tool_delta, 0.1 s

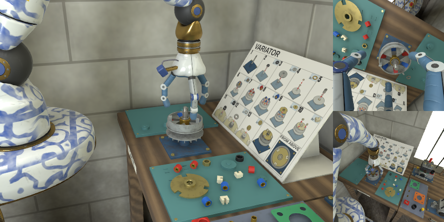R 57 323 786, 1 100 0, -18 0 98, 105, tips 0 -64 147, 51 29 147, -51 30 147. Base. Camera 1265, 0 40 92, 100 0 0

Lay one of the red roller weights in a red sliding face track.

R500472491500501523482t500507500i490494500m510494500 B500500500
